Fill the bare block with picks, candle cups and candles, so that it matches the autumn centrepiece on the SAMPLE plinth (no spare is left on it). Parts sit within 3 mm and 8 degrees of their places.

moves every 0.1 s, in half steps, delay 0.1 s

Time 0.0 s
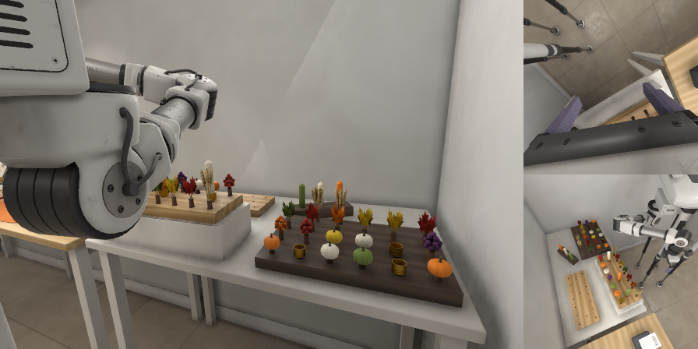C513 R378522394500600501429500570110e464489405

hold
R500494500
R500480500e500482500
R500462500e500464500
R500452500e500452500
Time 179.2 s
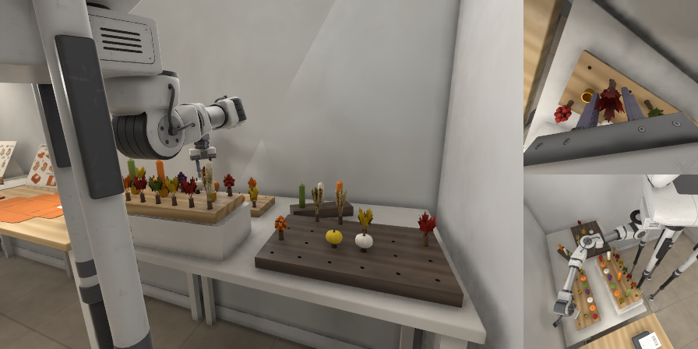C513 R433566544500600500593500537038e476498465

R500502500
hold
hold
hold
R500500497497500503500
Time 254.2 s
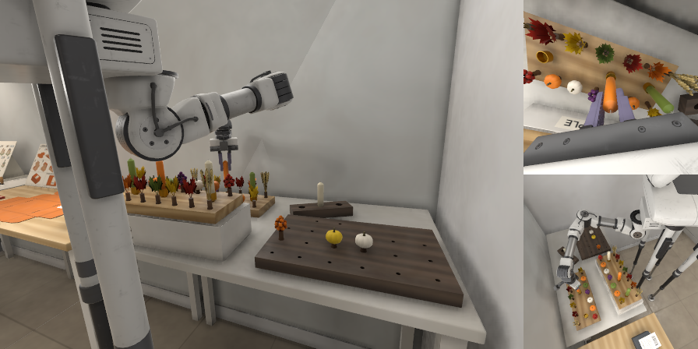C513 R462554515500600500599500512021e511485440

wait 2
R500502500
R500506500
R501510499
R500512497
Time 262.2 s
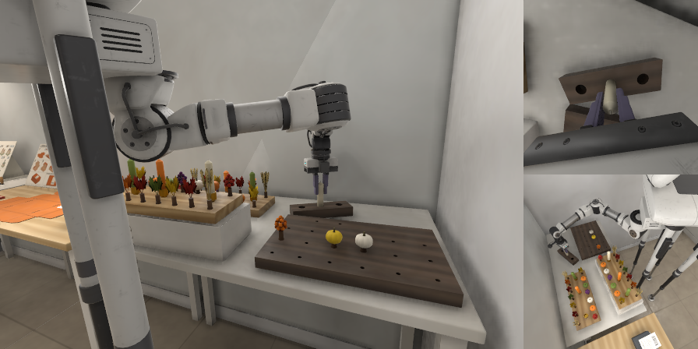C513 R553572480500600500599500512021e536498392

R500496500
R500490500
R500484500
R500480500
R500478500
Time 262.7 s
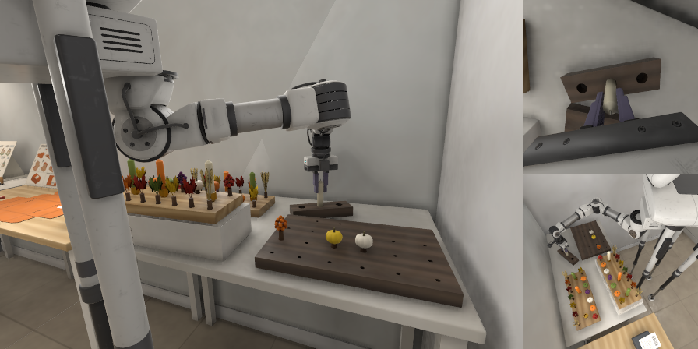C513 R552570480500600500599500512021e536497392

R500474500
R500466500
R501454499
R500438500
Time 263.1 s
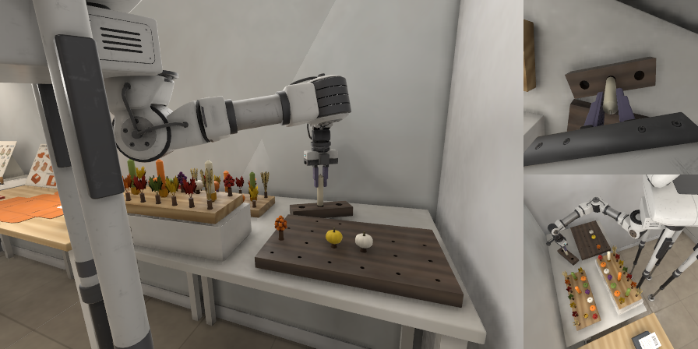C513 R552564480500600500599500512021e535495392

R496420501
R476410502
R448408502
R418424504
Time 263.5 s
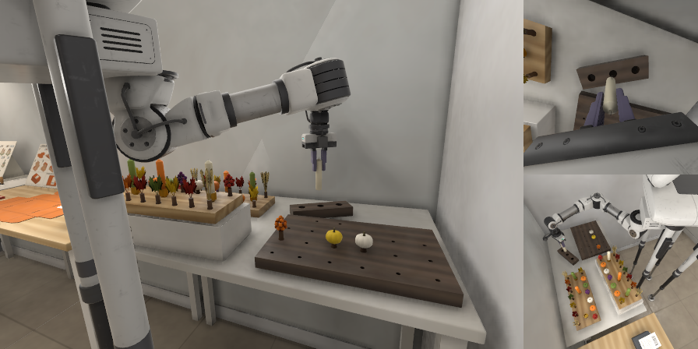C513 R549548480500600500599499512021e534487391

R397444505
R385466505
R381480507
R381492507
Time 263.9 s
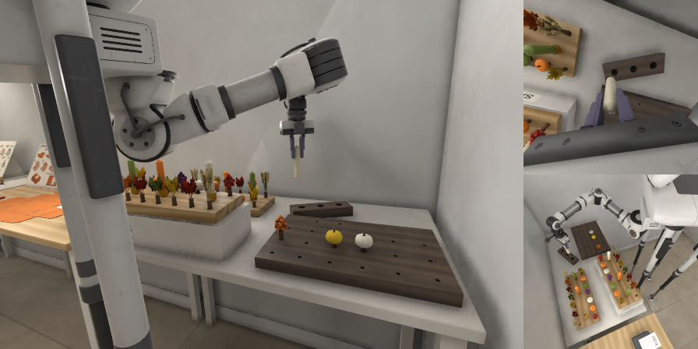C513 R528538481501600500599499512021e532478390

R380498508
R380500511e492494534
R379500515e498518545
R380502522e495520557
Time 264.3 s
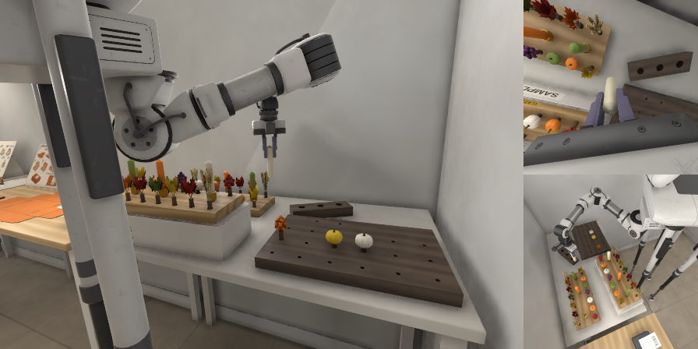C513 R504538483501600500599499512021e530475395

R384502529e485508569
R386502537
R386502542
R389504548
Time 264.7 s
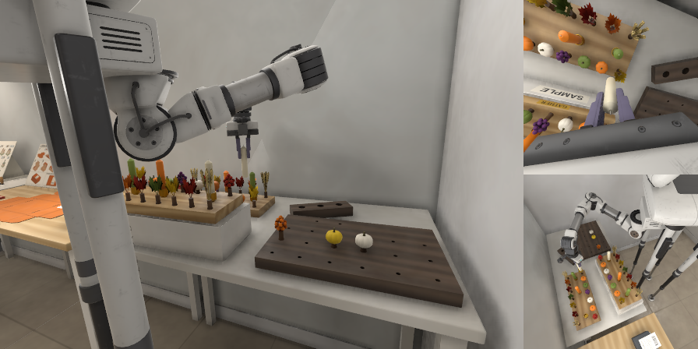C513 R481538489501600500599499512021e527477409

R393502555
R397502562
R400502568
R405504572
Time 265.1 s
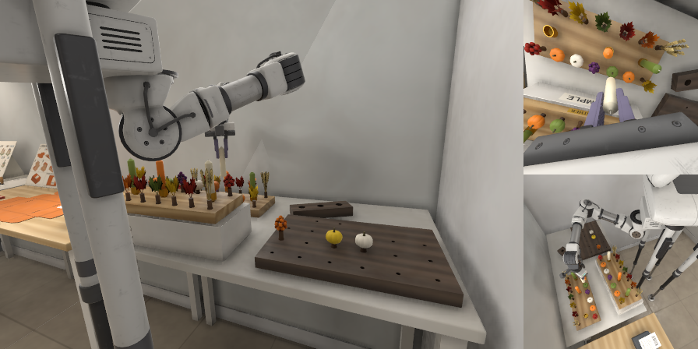C513 R459539500500600500599500512021e517476428

R409504576
R409506579
R409510579
R412516579500500500500
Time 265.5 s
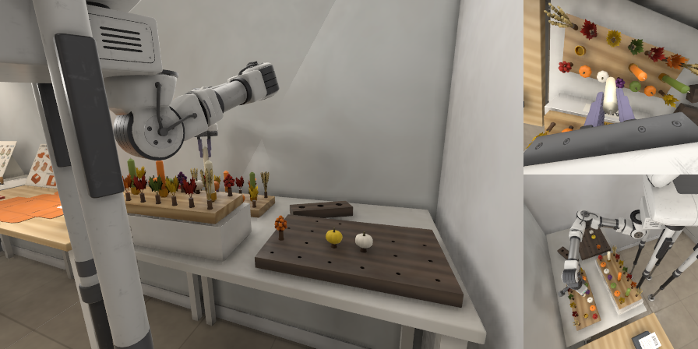C513 R440539516500600500599500512021e502478446

R413524577
R424536569
R441552552501500499500
R466554531
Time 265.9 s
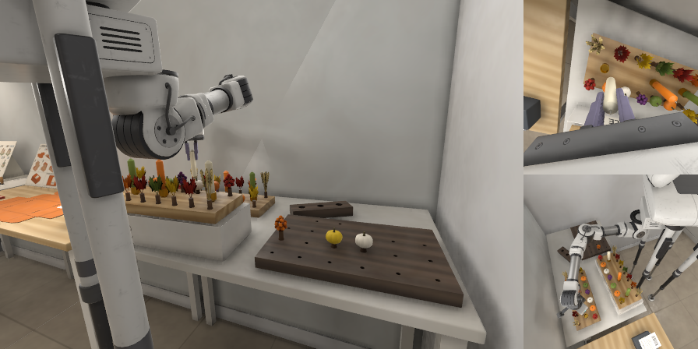C513 R423545530500600499599500512021e482484460

R486546514
R500532503
R503518500
R500508500
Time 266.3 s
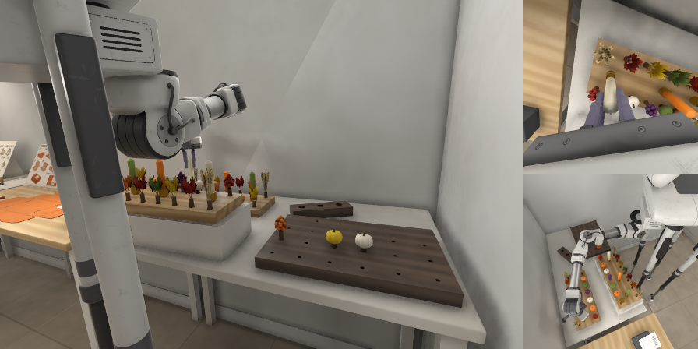C513 R420553533500600500599500511021e477489463

R500504500
hold
hold
hold
R500500500
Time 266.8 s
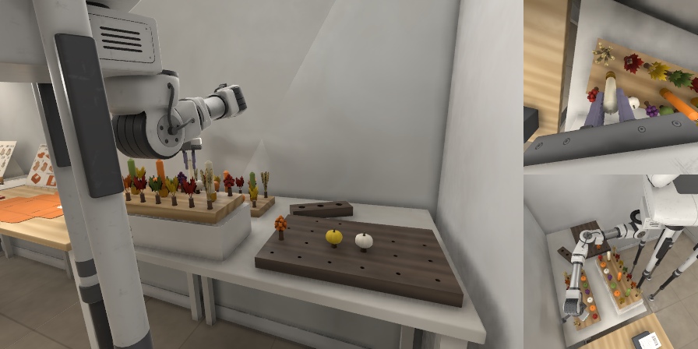C513 R420554533500600500599500511021e477490463

R500504500
R500510500
R500512500
R500512500
R499512499
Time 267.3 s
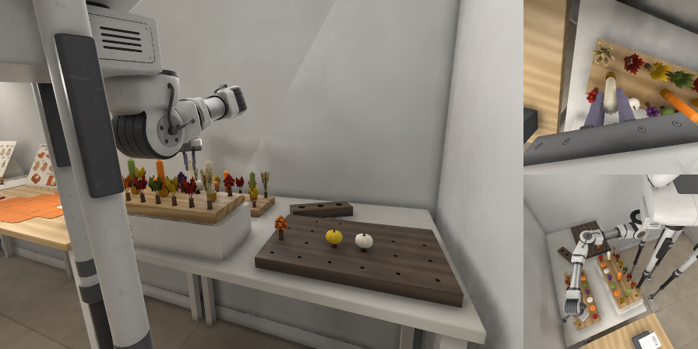C513 R420555533500600500599500511021e477490463

R500512497
R501512499
R501512501
R500512500
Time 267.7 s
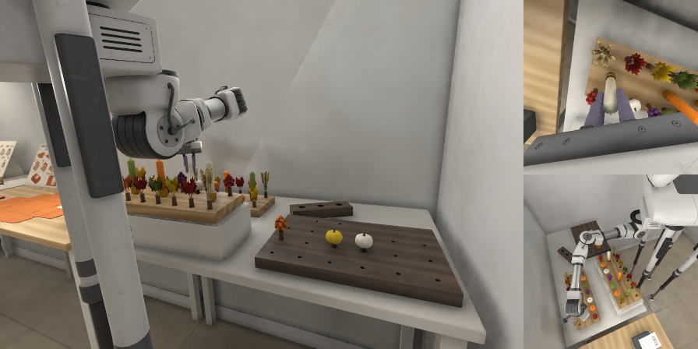C513 R420558533500600500599500511021e477491463

R500512500
R500512500
R500512500
R499512499
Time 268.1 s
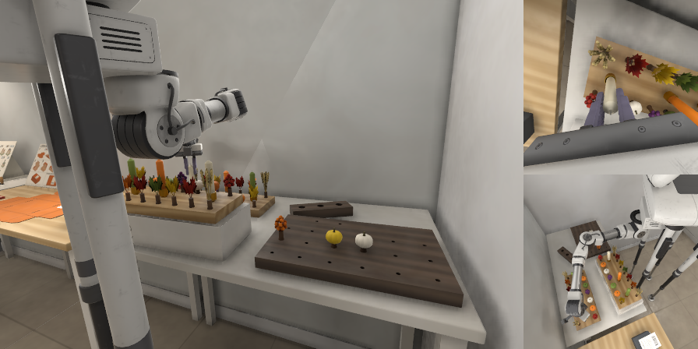C513 R421560533500600500599500511021e477493464

R499512499
R500512500
R500512500
R500512500
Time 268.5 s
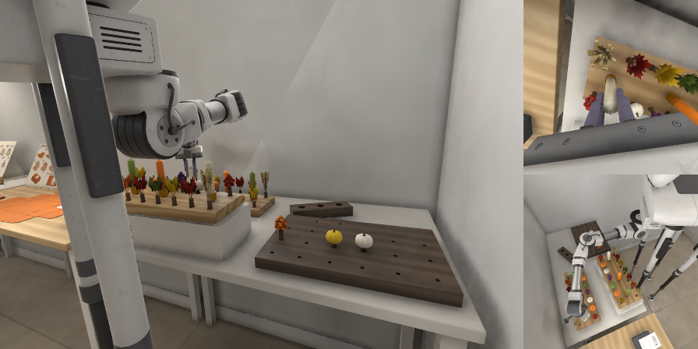C513 R420563533500600500599500511021e477494464

R500512500
R500510500
hold
hold
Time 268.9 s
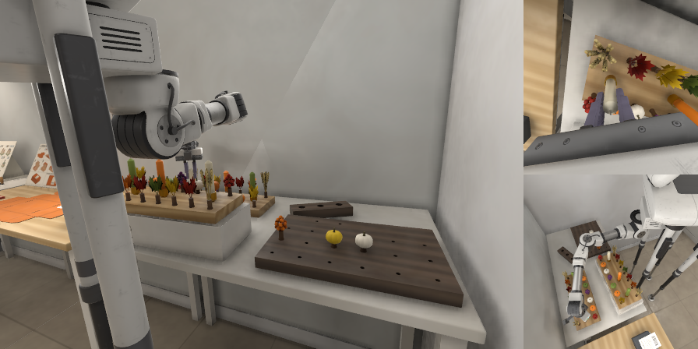C513 R420565533500600500599500511021e477495464

R500500500
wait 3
R500502500500500500519
hold
hold
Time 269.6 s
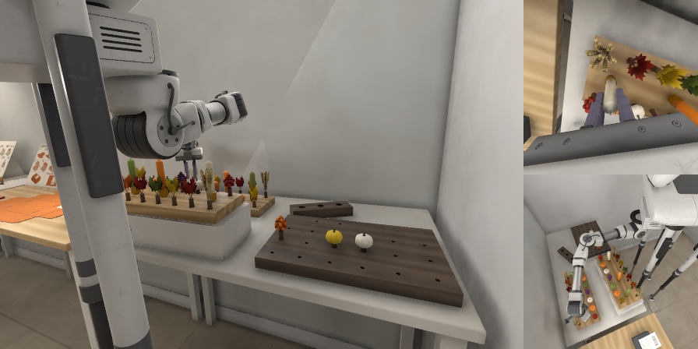C513 R420565533500600500599500511021e477495464

hold
hold
hold
R500496500
R501486501
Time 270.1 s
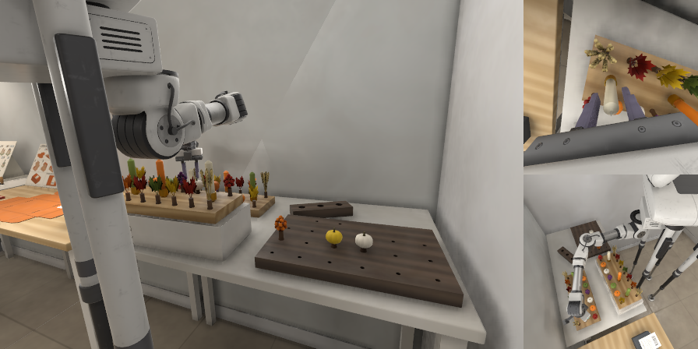C513 R420565533500600500599500511040e477495464

R501472501
R501450501
R500430500
R501412493
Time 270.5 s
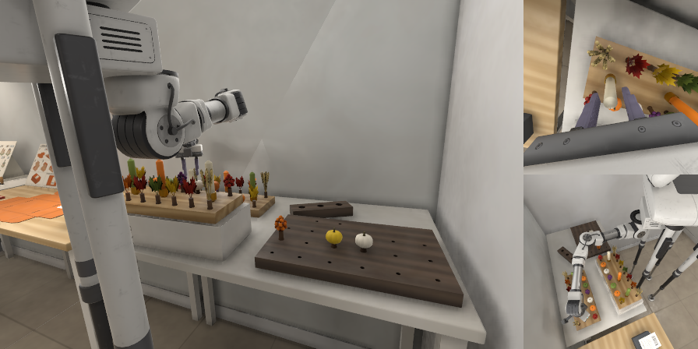C513 R420560533500600500599500511040e477492464

R504406482
R508418455
R513438435500500500500
R513460426
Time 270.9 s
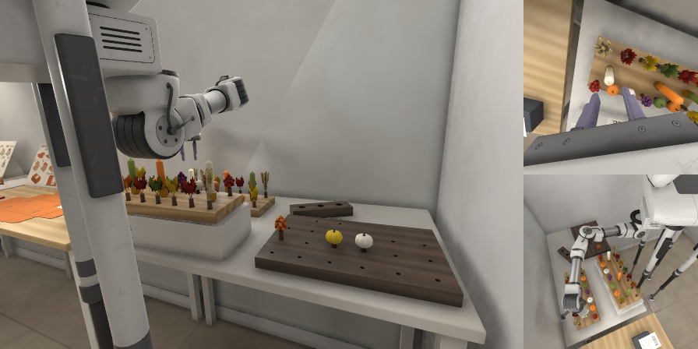C513 R421542529500600500599500512040e480483460

R511474432
R507486448
R505492466
hold
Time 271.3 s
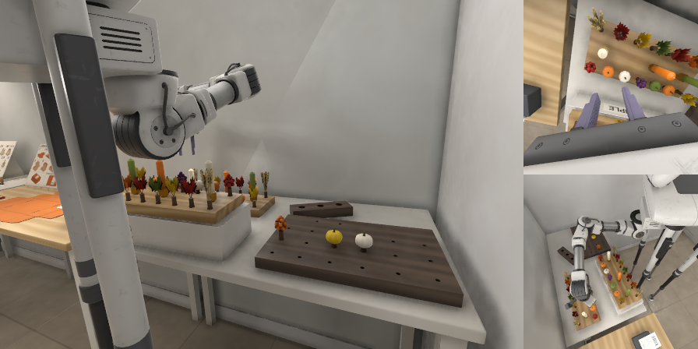C513 R423536515501600501599499512040e490477454

R500500494
hold
hold
hold
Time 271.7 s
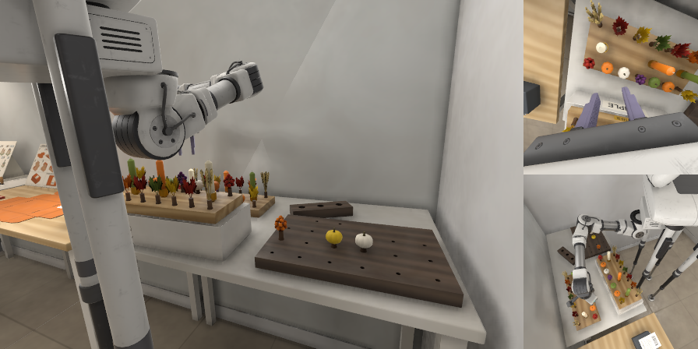C513 R424536513501600500599499512040e491476453

hold
hold
hold
hold
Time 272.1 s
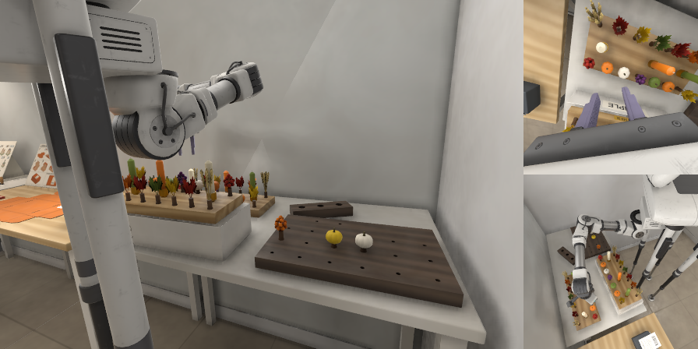C513 R424536513501600500599500512040e491476453

hold
hold
hold
hold
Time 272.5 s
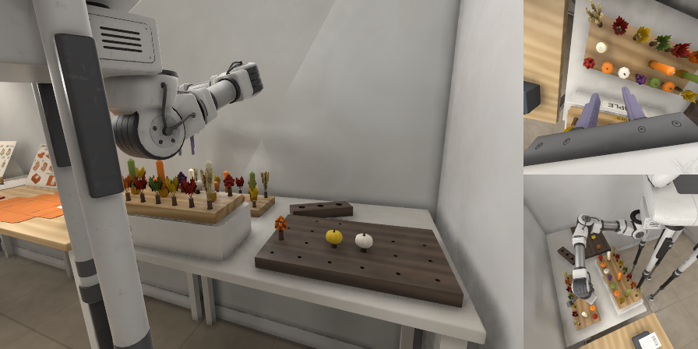C513 R424536513501600500599500512040e491476453

done
